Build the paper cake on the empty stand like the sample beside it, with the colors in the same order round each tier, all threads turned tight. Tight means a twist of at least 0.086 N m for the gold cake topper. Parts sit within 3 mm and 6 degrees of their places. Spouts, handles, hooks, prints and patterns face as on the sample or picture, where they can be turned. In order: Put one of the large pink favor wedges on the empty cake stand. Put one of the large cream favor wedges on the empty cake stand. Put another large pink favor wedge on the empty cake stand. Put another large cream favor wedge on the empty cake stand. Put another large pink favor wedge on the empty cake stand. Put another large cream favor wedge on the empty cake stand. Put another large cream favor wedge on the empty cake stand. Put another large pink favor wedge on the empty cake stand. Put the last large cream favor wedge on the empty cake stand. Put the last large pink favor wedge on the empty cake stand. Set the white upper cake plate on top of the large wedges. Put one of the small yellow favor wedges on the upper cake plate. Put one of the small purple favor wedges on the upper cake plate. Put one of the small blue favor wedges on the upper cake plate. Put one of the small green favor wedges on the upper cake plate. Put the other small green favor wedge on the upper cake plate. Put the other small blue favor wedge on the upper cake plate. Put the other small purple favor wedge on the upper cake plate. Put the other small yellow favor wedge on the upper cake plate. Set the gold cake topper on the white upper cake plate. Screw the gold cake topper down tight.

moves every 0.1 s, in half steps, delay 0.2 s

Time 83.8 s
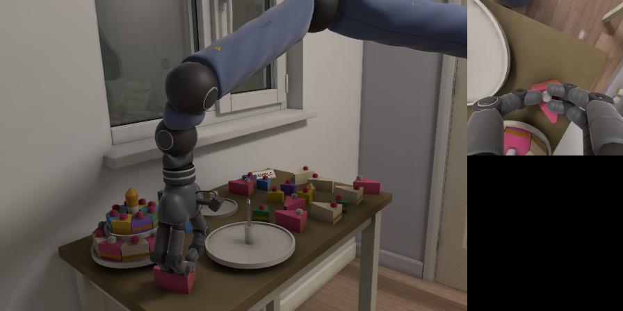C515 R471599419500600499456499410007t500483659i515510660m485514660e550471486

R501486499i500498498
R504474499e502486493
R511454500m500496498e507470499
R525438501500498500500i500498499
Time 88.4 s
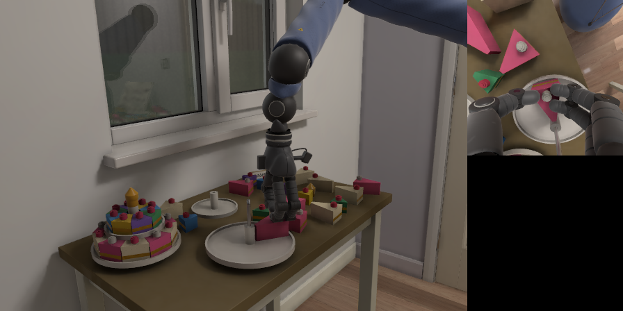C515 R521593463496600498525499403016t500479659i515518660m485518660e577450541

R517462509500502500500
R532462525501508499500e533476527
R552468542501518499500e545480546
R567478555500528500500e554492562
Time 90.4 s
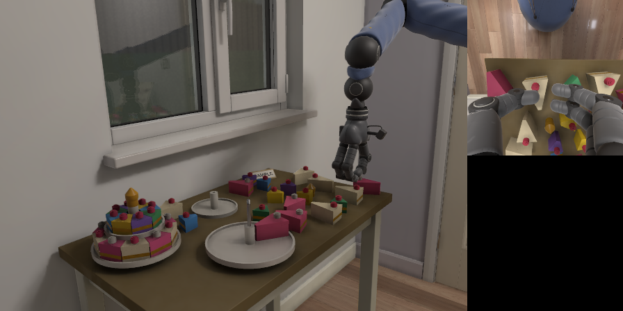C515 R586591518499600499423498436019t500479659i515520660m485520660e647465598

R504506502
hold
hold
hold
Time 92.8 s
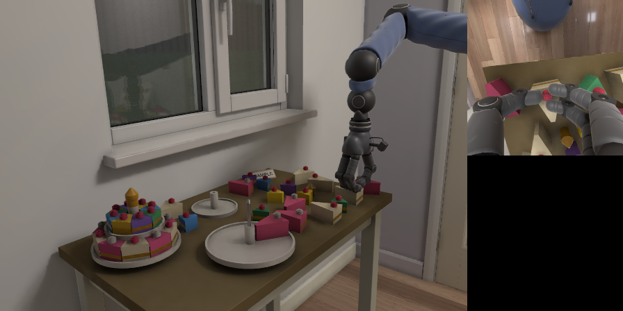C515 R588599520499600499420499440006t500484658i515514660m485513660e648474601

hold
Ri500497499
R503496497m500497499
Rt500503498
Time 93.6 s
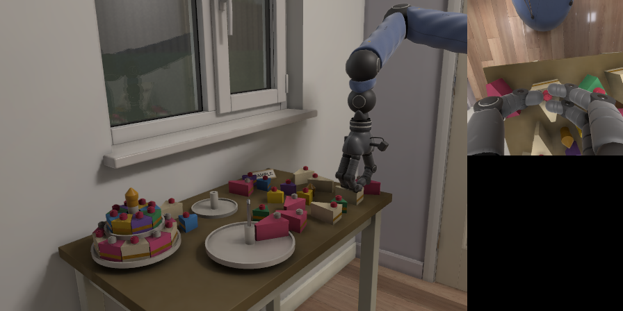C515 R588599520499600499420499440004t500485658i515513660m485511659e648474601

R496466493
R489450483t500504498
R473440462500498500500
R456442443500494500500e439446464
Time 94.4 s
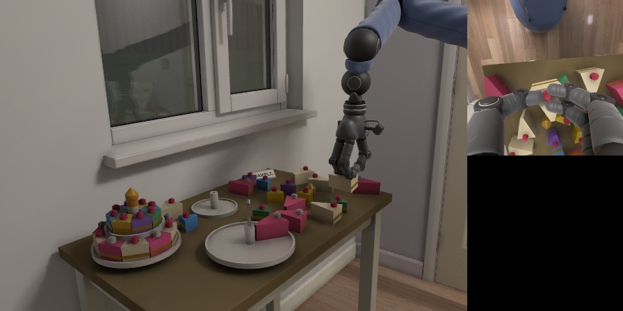C515 R577583507499600500422499437004t500486658i515513660m485511659e630459590

R430480412500478500500t500504498i500496498e408470433
R430482412499476501500e415480434
R431486414499474501500e419484433
R430486412499474501500e424484429
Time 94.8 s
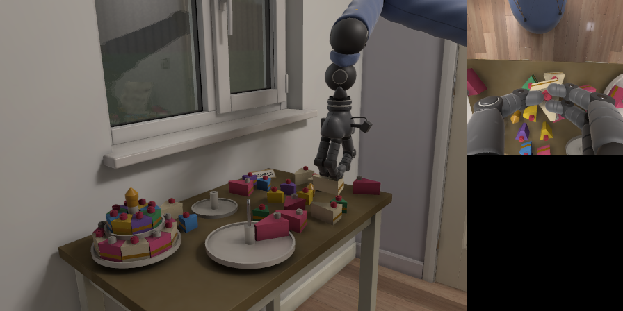C515 R563579492500600500430500428004t500486658i515513660m485511660e614453578

R430488412499474501500e426488426
R430488412499476501500e429492424
R430492412499480501500e431498425
R430498412499484501500e434504422
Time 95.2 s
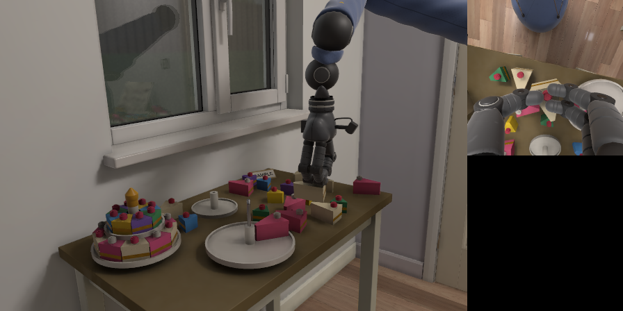C515 R546576472500600500447500415004t500486658i515513660m485511660e591448557

R437504420499486501500e441508427
R446512433499488501500
R462516453500492503500
R481518474500496503500
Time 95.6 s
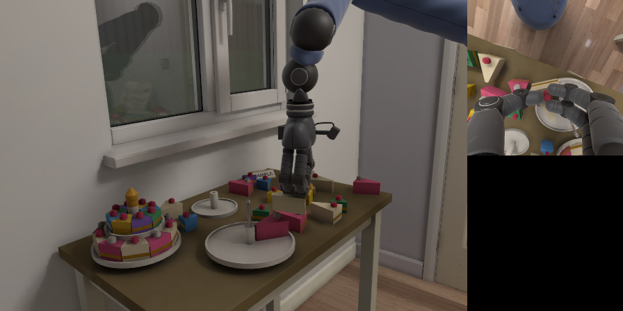C515 R533577456500600499457500410004t500486658i515513660m485511660e581448544

R495512488
R500506497499498501500
R501502499
hold
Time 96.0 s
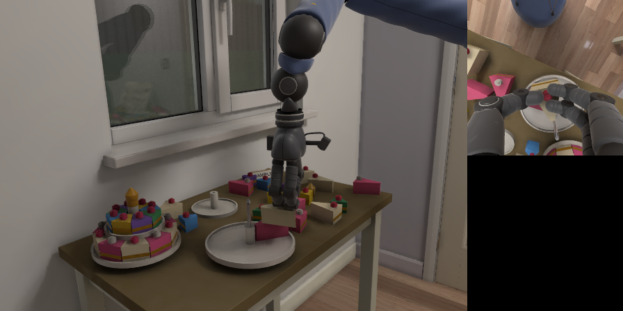C515 R527581449500600499460499408004t500486658i515513660m485511660e575451537

hold
hold
R501506499498498504500
R500518500495494507500
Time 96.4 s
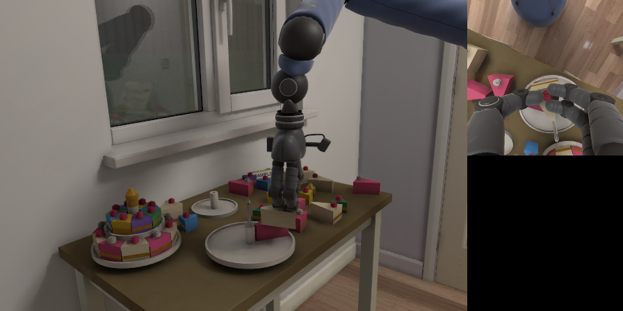C515 R527581449500600499461499408004t500486658i515513660m485511660e575451538

R496534504494494505500
R490544504496494504500e494534514
R489540502e491528505
R493528501t500503499i500497499e493522504
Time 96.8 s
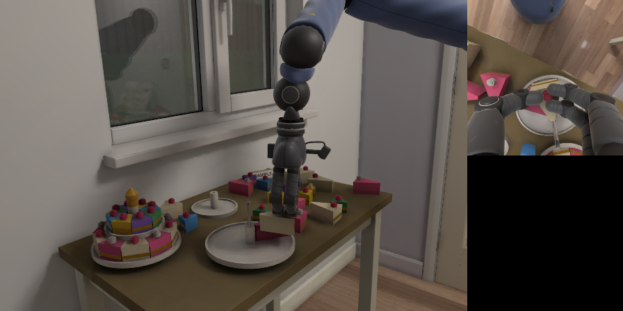C515 R525588450496600495465494407004t500486658i515513660m485511660e575456541

R497516500t500501500i500499500m500499500e496516504
R500510497t500499500i500501500m500501500
Rt500498500i500502500m500502500
R503500497t500497500i500504500m500504500
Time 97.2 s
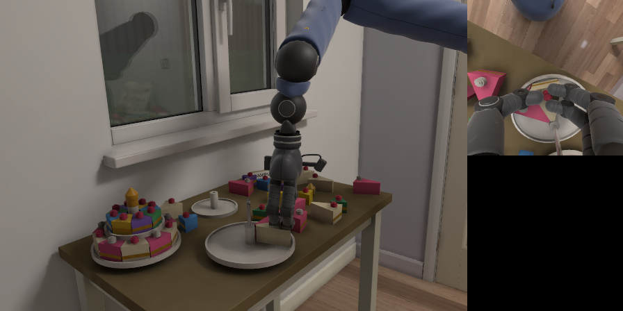C515 R524593451496600495466494406004t500485658i515513660m485512660e573459541

Rt500496500i500504500m500505500
Ri500504500
hold
Ri500501500m500502500
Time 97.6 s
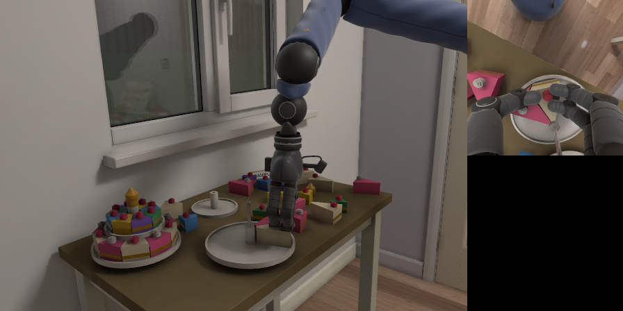C515 R524593451496600495465494406012t500482658i515517660m485516660e573459541

R500496497
R500490497t500498500i500501500m500503500
R501480499
R506470503
R508464512i500501500
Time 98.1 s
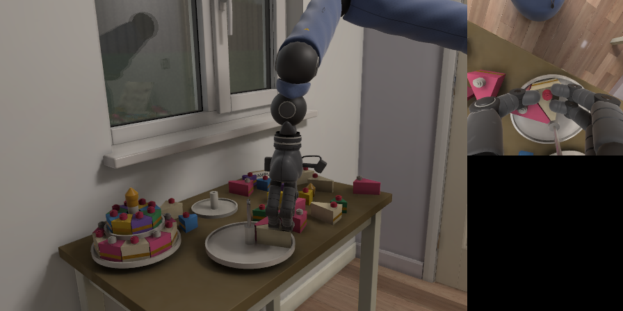C515 R524593451496600495465494406016t500480658i515519660m485518660e573459541

R514466530500506500500
R528480553501518499500e538490547
R538498574503526497500e542500557
R541510585503534497500e546512564
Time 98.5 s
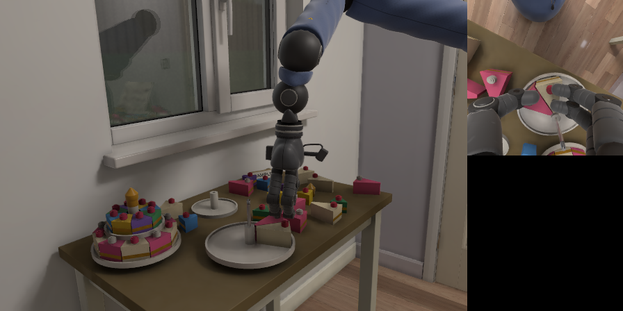C515 R526586454495600495464494407018t500479658i515520660m485520660e577456545

R541518582503536494500e543520564
R535522571503536494500e535522552
R526520552503532494500e524522538
R516516529503524497500e512520522
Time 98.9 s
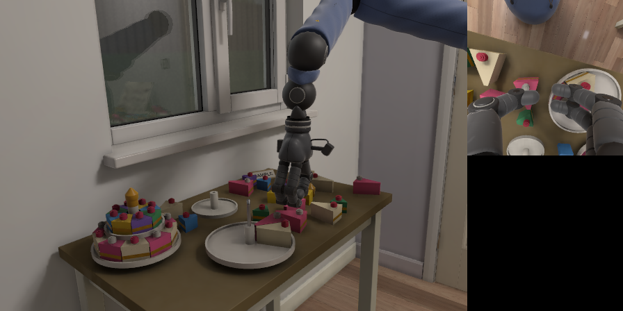C515 R534588471497600497444496418019t500479658i515520660m485520660e587457558

R508512512503514497500e502512509
R504504502501506499500
R501500499
hold
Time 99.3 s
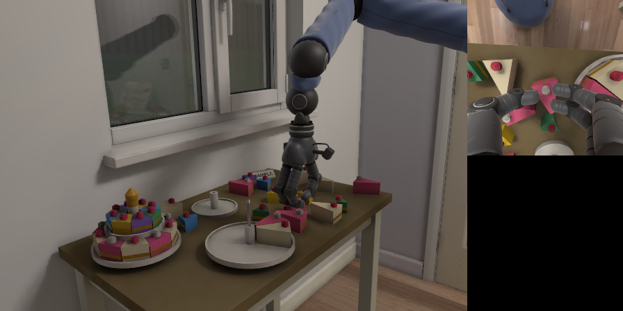C515 R538592479499600499429498429019t500479658i515520660m485520660e590460563

hold
hold
R500506497
R501514499
R501522499
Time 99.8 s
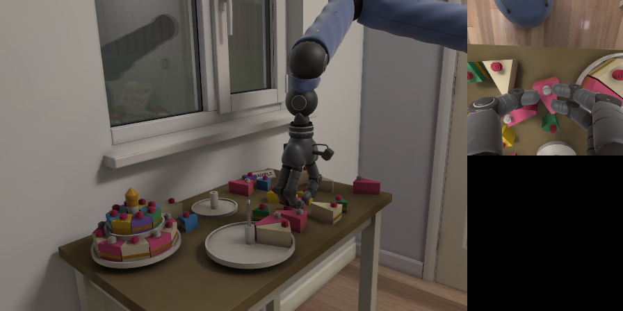C515 R538593479499600499429499430019t500479658i515520660m485520660e590460563

R501524499t500504500i500495500m500496500
R500520497t500505500m500495500
R500510497i500495500m500495500
Rt500503500i500495499m500495500
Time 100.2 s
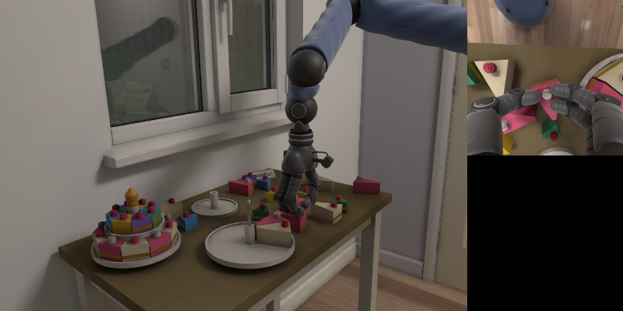C515 R538598479499600499429499430015t500481658i515518660m485518660e589463563

R503498497t500503500i500495499m500495500
Rt500498500i500495500m500495500
Rt500500499i500500499m500500499
Rt500502498i500500499m500499498
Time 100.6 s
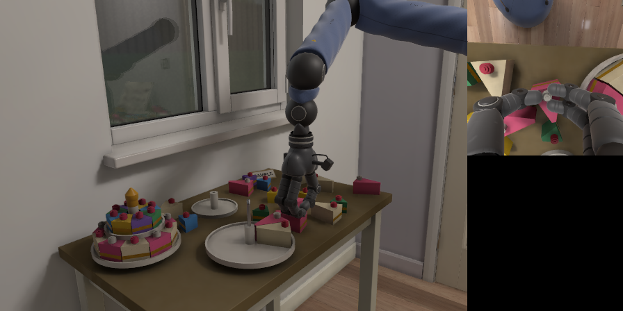C515 R538599479499600499429499430006t500484659i515512660m485513660e588464563

Rt500505497i500499498m500499498
Rt500504498i500498499
R501488499t500504499i500497499m500497499
R500476497
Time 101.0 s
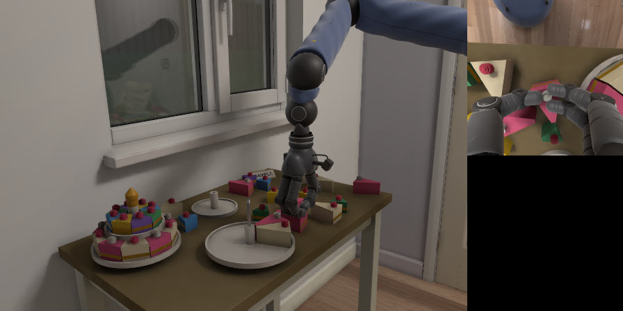C515 R538599479499600499429499430005t500485657i515512659m485513659e588464563

R500456494m500496499e510474499
R498438489500502500500i500496499e512462495
R493420474500504500500e506456483
R486418456501506499500t500504499e494456470
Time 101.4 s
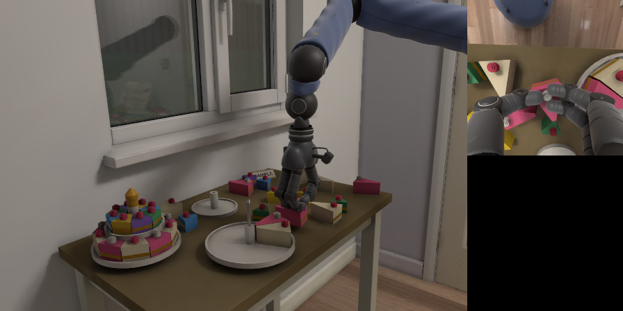C515 R538591478499600499429498430004t500485658i515512660m485512660e590459562

R477430434501508499500e475464452
R471448415500512500500e460474439
R467468405500514500500e449488430
R466484401500516500500e444496421
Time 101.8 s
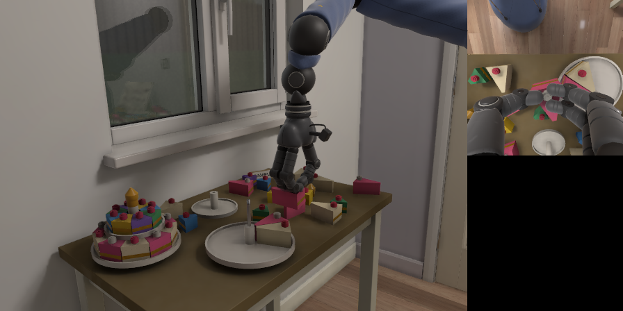C515 R534578468499600499425499434004t500485658i515512660m485512660e588452556

R466498398500516500500e441510421
R467504402500514500500e444514421
R473516418499512501500e453520434
R480522437499510501500
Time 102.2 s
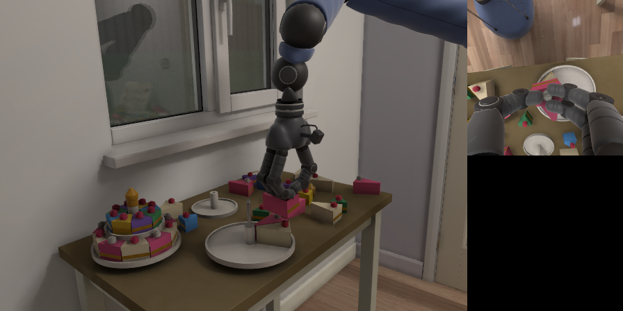C515 R525575445500600500417500444004t500486658i515512660m485512660e573450534

R490522463499506501500
R495518483499504501500
R500512494
hold
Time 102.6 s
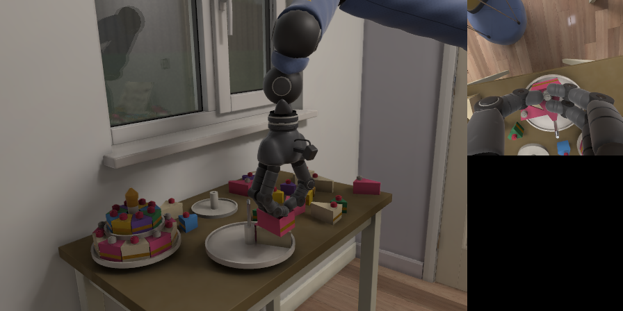C515 R522580436500600499415499448004t500486658i515512660m485512660e568454527

R501498499
hold
hold
R501506499503500503500
R500518500504502504500
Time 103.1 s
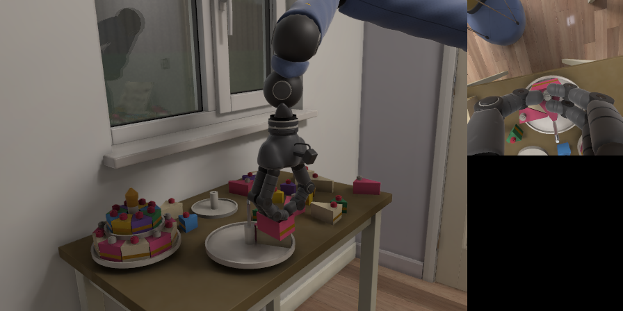C515 R522581436499600499414499448004t500486658i515512660m485512660e567455527

R498534504504502504500
R494544508503500506500e489524497
R495540510501500504500
R497528506i500496498m500496498
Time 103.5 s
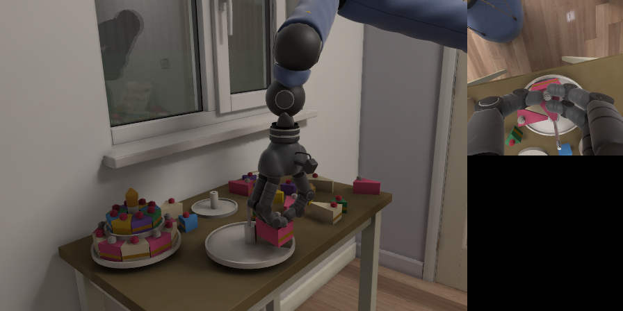C515 R521587437497600501414498449004t500486658i515512660m485512660e566457526

R499516501t500502498i500498499m500499499
R501510499t500498500i500503500m500503500
Rt500495500i500506500m500506500
Rt500495500i500507500m500506500
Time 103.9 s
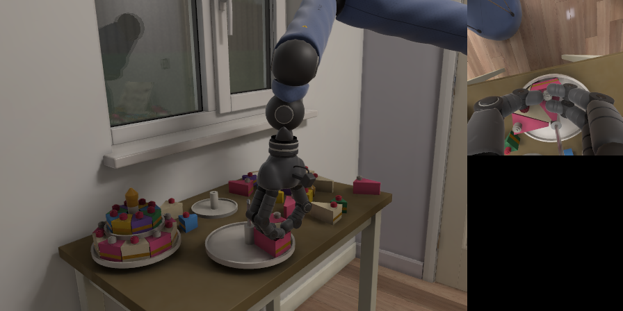C515 R520593439495600502414497449005t500485658i515512660m485513660e564461526

R501498499i500506500m500506501
Ri500503500m500503500
Ri500501500m500501500
Ri500499500
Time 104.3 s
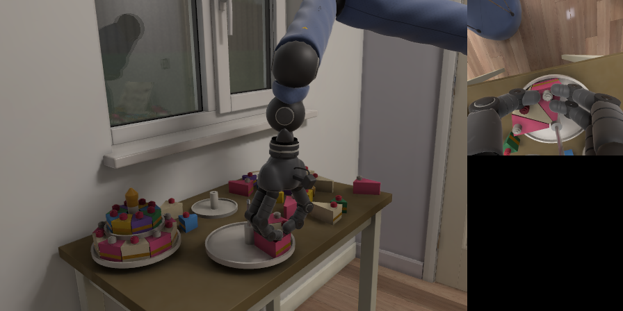C515 R520593439495600502414497449016t500480658i515519660m485519660e564461526

R501492499m500499500
R501482499
R504470504t500499500i500501500m500501500
R508458514
R513456537e528474534
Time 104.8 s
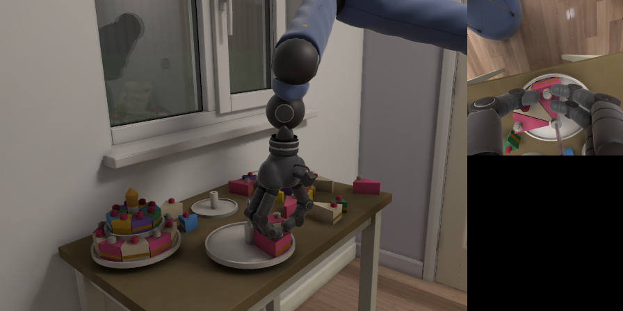C515 R520590439495600502414497449016t500480658i515519660m485519660e565459527

R519464564501502499500e540478558
R526478587501506499500e549488577
R530486600500506500500e558494586
R531492605500508500500e562502590
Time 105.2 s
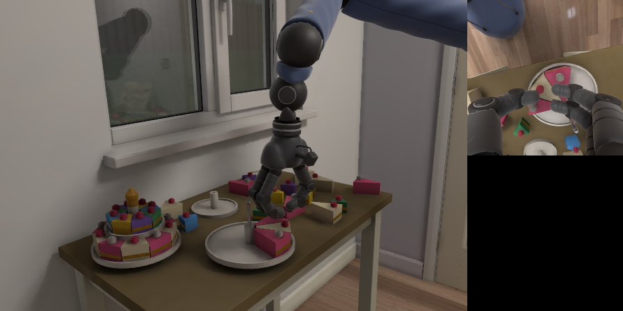C515 R523584450495600502413497450018t500479658i515520660m485520660e571455534

R531496605501510499500e562508587
R531500605500512497500e565508582
R531502605500514497500
R531502605501516499500
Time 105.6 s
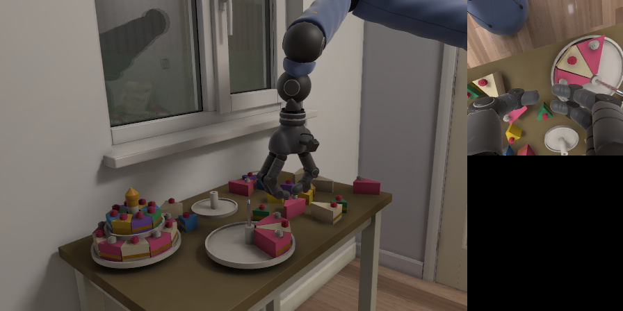C515 R530583472496600502410497456018t500479658i515520660m485520660e584454553

R531502605501516499500e572516575
R531502605500518500500e578516572
R531500605500522500500e579518568
R533502603500524497500e580522565
